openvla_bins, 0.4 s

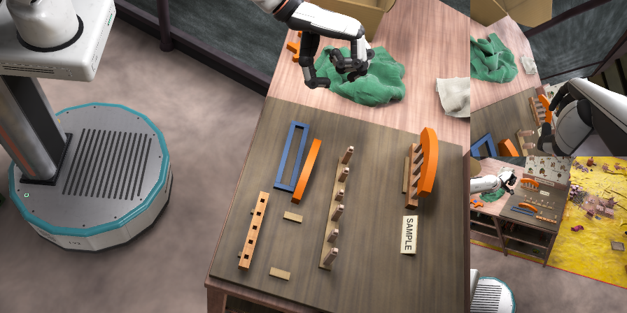R 223 -150 880, 24 88 41, 97 -24 -6, 18, tips 24 39 154, 24 95 157, 9 62 105, -14 57 94, -31 56 84. Base. Camera 838, 5 -53 -84

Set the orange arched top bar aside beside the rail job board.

121 134 138 128 154 163 34 128 128 128 128 128 128 128 128 128 128 128 128 128 128 128 128 128 128
